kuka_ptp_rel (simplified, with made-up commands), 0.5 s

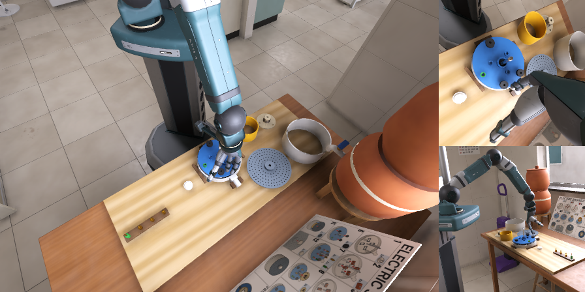R joints -47 53 93 26 -105, 463 372 122, 60 -21 -77, -64 44 -62, 96, tips 15 -12 123, 24 102 126, 6 106 125. Torso joints 728. Base. Camera 732 419 748, -51 -10 -86, -23 97 2

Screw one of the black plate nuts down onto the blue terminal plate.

PTP_REL {A1 1.01, A2 1.64, A3 -4.10, A4 9.18, A5 -27.64}
